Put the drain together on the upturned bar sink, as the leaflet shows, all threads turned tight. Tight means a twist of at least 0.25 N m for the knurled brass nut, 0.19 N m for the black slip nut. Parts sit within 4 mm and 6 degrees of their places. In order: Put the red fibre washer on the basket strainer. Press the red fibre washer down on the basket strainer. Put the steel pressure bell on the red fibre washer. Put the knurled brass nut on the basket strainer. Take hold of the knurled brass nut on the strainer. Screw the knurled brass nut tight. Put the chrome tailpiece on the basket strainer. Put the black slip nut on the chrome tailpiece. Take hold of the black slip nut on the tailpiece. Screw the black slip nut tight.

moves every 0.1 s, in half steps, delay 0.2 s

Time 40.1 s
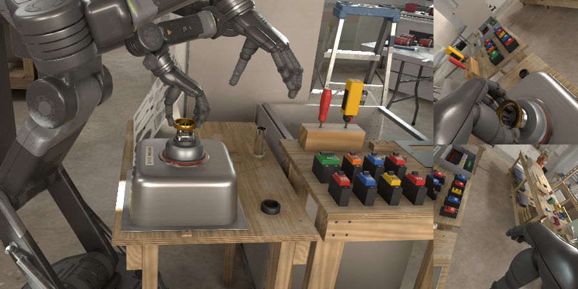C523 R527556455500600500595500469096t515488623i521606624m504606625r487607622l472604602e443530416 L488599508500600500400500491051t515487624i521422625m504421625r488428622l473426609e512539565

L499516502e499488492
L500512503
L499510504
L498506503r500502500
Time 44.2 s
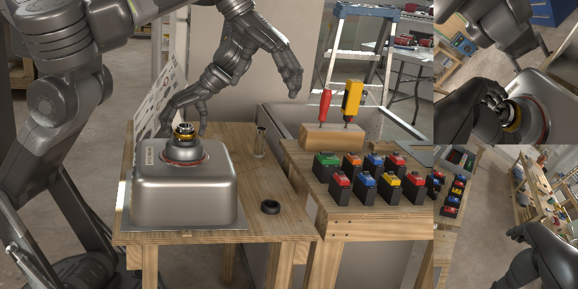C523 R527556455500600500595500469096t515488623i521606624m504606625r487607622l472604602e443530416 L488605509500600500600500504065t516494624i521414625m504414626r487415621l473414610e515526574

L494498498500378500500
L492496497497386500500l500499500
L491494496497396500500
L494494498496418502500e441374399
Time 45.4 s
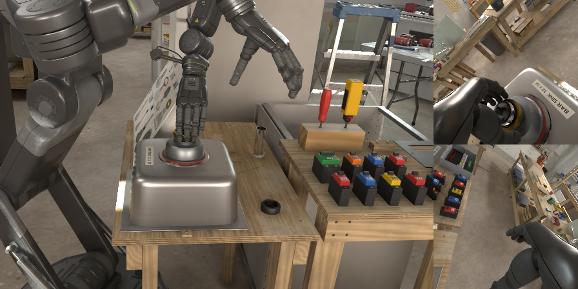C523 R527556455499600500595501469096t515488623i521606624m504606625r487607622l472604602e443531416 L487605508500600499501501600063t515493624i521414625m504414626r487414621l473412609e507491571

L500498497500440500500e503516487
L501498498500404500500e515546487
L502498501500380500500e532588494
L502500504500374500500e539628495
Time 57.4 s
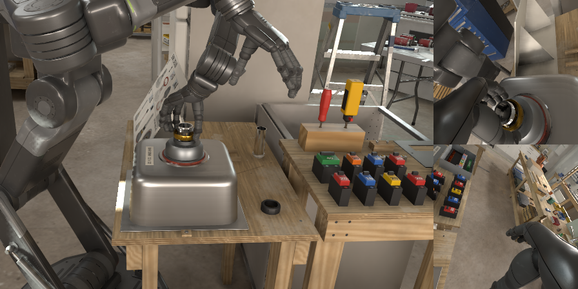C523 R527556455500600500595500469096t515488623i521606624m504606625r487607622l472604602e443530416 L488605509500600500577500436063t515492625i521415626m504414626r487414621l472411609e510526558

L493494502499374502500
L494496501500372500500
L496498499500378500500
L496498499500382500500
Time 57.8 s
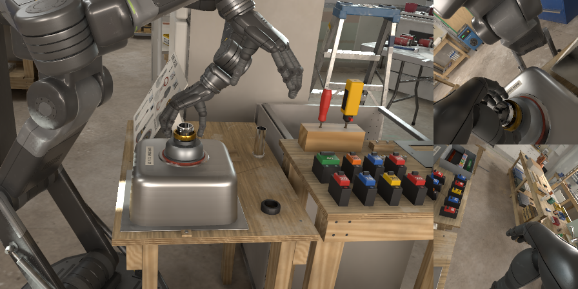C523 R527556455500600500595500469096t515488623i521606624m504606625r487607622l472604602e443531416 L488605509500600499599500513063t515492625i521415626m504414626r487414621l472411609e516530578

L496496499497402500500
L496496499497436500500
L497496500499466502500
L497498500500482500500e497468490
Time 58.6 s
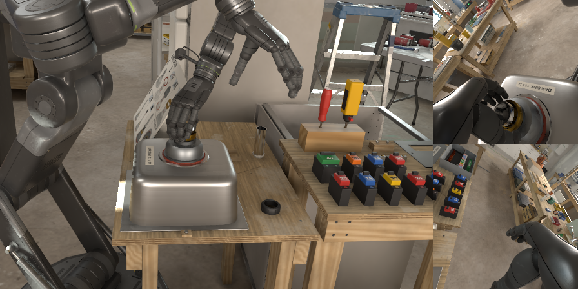C523 R527556455500600500595500469096t515488623i521606624m504606625r487607622l472604602e443530416 L487605509500600499554501584063t515492625i521415626m504414626r487414621l472411609e517515591

L496498502500486500500
L497498500500484500500
L499498502498484499500
L499498502500484500500
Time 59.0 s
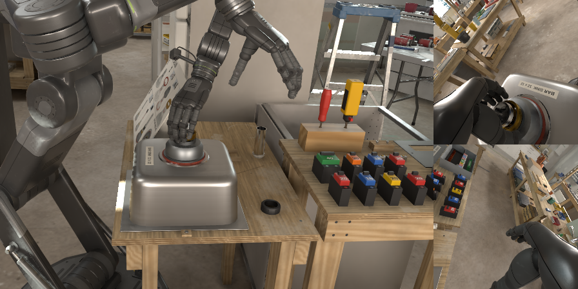C523 R527556455500600500595500469096t515488623i521606624m504606625r487607622l472604602e443531416 L487605509500600500545501589063t515492625i521415626m504414626r487414621l472411609e516508587

L499498502500484500500
L496498502500484500500
L496496502500486500500e476462459
L499498502500484500500e489484481
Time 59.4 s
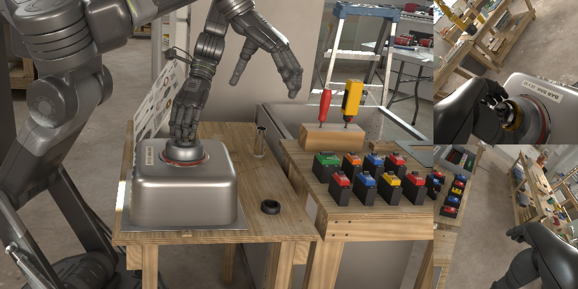C523 R527556455500600500595500469096t515488623i521606624m504606625r487607622l472604602e443530416 L487605509499600499535501594063t515492625i521415626m504414626r487414621l472411609e512498579

L499498502500478500500e495494494
L500500503500468500500e493492487
L500500503500460500500e491490483
L499498502501458498500e489488479
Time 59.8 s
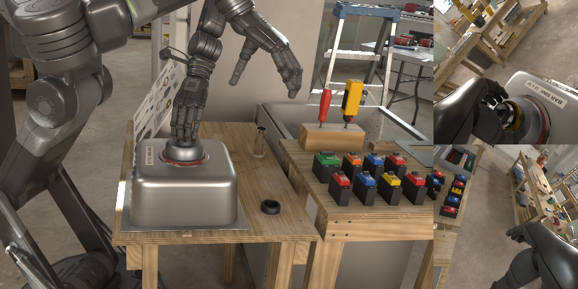C523 R527556455500600500595500469096t515488623i521606624m504606625r487607622l472604602e443531416 L487605508499600499523501597063t515492625i521415626m504414626r487414621l472411609e509493574

L499498502501458498500
L498498499500456500500
L500498497499434502500e492504471
L500498497500406500500e505530476
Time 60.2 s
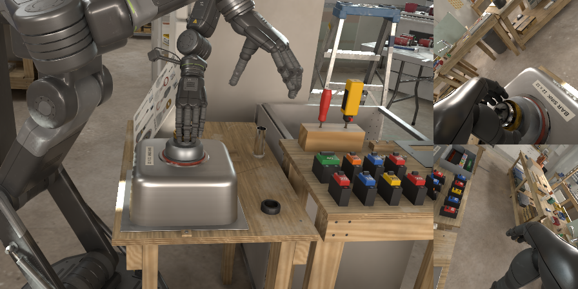C523 R527556455500600500595500469096t515488623i521606624m504606625r487607622l472604602e443531416 L487605508500600500496500600063t515492625i521415626m504414626r487414621l472411609e507491570

L502498501500382500500e522570484
L502500504501376498500e536612492
L503500502502374501500e536648495
L503500502502374501500i500501500m500501500r500501500l500501500e526668492
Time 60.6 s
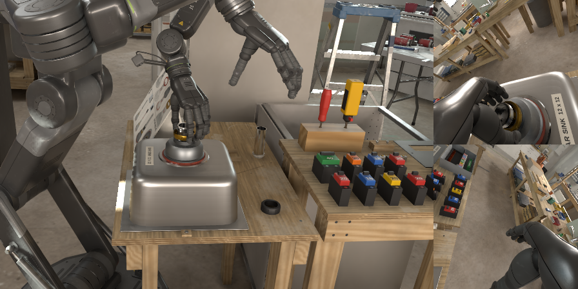C523 R527556455500600500595500469096t515488623i521606624m504606625r487607622l472604602e443531416 L487605507500600499437501578063t515492625i521415626m504414626r487414621l472411609e508496566

L502500504502386501500t500494500i500504500m500507500r500505500l500506500
L500500503500406500500t500490500m500505500l500510500
L500498500498458499500t500496500i500504500m500505500r500505500l500504500
L498498499498516499500t500502500i500505500m500505500r500505500l500503500
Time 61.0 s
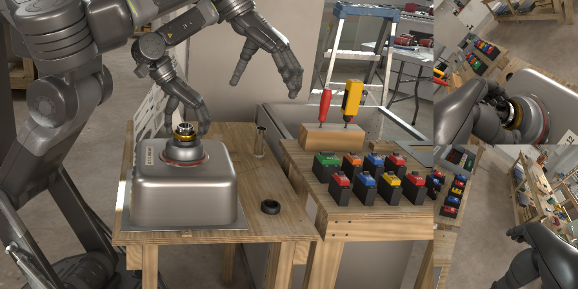C523 R527556455499600500595501469096t515488623i521606624m504606625r487607622l472604602e443530416 L488605508499600501401499511057t515489625i521417626m504418626r487417622l473416610e512524564

L499498502500574500500i500505500m500501500r500505500e518476546
L498498503500606500500t500499500i500501500r500504500l500504500
L494498505498620499500t500492499i500502499m501502499e524452587
L494498505498626499500t500486498i500505499m501504499e520438593
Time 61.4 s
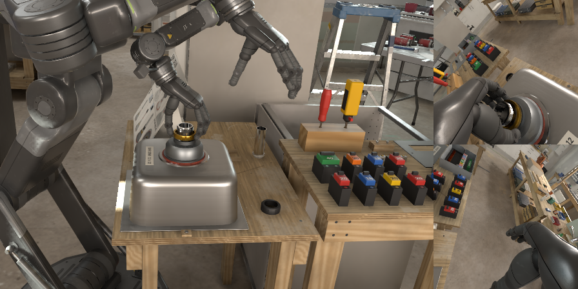C523 R527556455500600500595500469096t515488623i521606624m504606625r487607622l472604602e443530416 L488605507500600501404499527055t515490625i521421626m503420626r487423622l473421609e513525565

L495498504498626499500t500485498i500507499e512434587
L496498505499628502500t499486498i500510499m500507499r500501500
L496496505499624502500r500503500l500502500e488416529
L498498503499624502500
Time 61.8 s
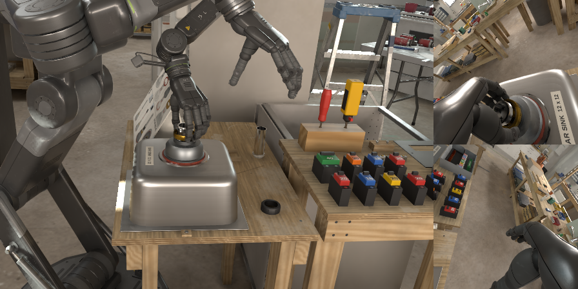C523 R527556455500600500595500469096t515488623i521606624m504606625r487607622l472604602e443531416 L487605508501600501455500589051t516486624i521421625m504420625r487424622l472423609e516515581

L498496503497622500500
L499496504497624500500e460434417
L499496504499624502500e471472423
L499496504500626500500t500484498i499507499e491518443
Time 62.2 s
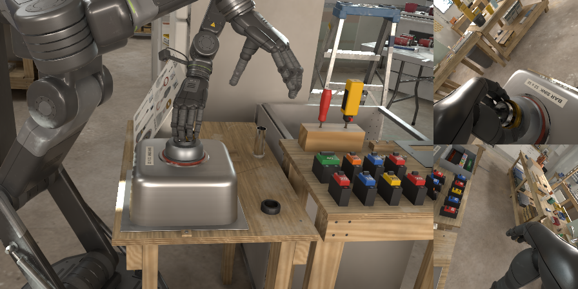C523 R527556455500600500595500469096t515488623i521606624m504606625r487607622l472604602e443531416 L487605509501600499535501594050t515487624i522422625m504421625r487427622l472425609e512499580

L499496504500626500500e508554463
L502498504500628500500e516580472
L500498503500626500500e513590470
L502498501501626498500e508602463
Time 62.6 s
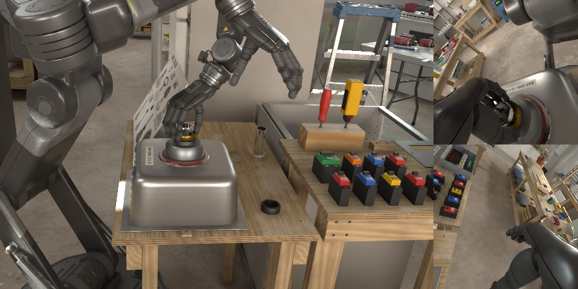C523 R527556455500600500595500469096t515488623i521606624m504606625r487607622l472604602e443531416 L487605509499600498593501537050t516487624i521423625m503422626r487427622l472425609e510499569

L502498501501626498500e499598459
Re502498501 L501498498500624500500t500485499m501504499e490594454
L501498498500614500500t500493500i500503500m500502500e485582461
L498498499500596500500t500501500i501500500m500501500e484572468
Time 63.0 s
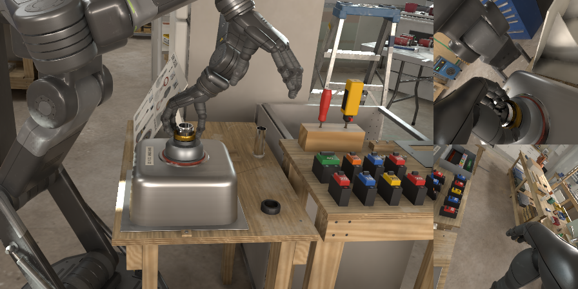C523 R527556455500600500595500469096t515488623i521606624m504606625r487607622l472604602e443530416 L488606510499600499590501456050t516487624i521423625m503421626r487427622l472425609e511517562

L498498499498564499500i500499500m500499500r500499500l500499500e489548481
L497498500498532499500t500502500i500498500m500498500r500498500l500498500
Lt499502500i499498500m500497500r500497500l500497500
Lt499503500i500497500m500497500r500496500l500496500
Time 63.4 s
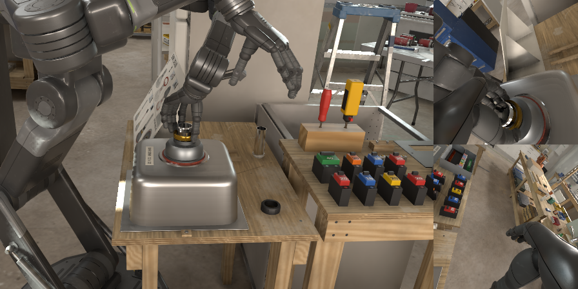C523 R527556455500600500595500469096t515488623i521606624m504606625r487607622l472604602e443530416 L489605509499600500552500415054t517489624i521421625m503420626r487427622l472424609e509530556

Lt499504500i500494500m500495500r500489500l500489500
Lt499502500r500490500
L499498502
L499498502
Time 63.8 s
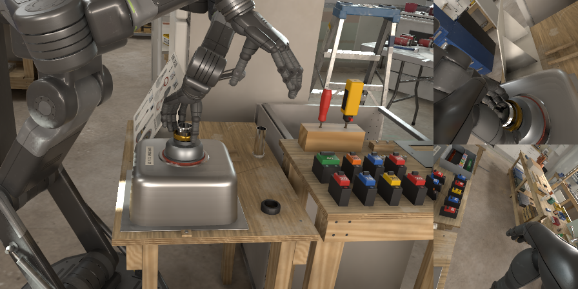C523 R527556455500600500595500469096t515488623i521606624m504606625r487607622l472604602e443530416 L489606509499600500551500414062t516493625i521416625m503416626r487418622l472415610e509530556

Lm501500500r500499500e500520503
Le501534508
L498500503500496500500e501536511
L499498504500472500500e507516518
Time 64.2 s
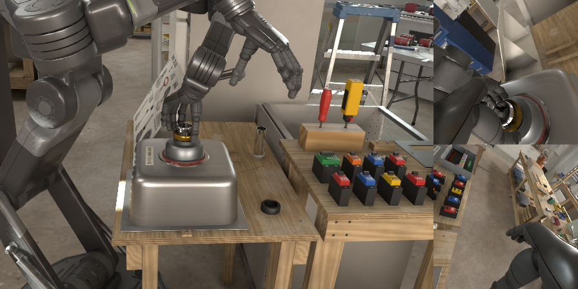C523 R527556455500600500595500469096t515488623i521606624m504606625r487607622l472604602e443530416 L489605509499600499551500414064t515493624i521414625m504414626r487414622l472412609e509531556

L498498503500442500500
L498498503500410500500
L496498505500388500500
L495498506500376500500
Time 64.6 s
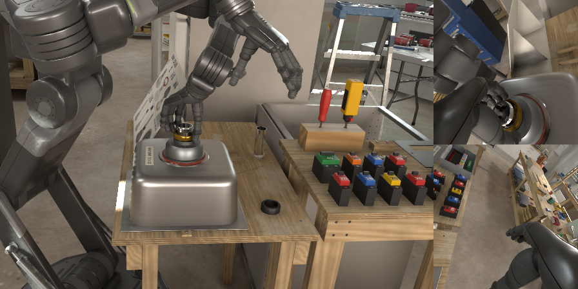C523 R527556455500600500595500469096t515488623i521606624m504606625r487607622l472604602e443530416 L489605509499600499570500428064t515493624i521414625m504414626r487414622l472412609e510536560

L495498504499374502500
L493498502499374502500
L494498501499374502500
L494498501500376500500
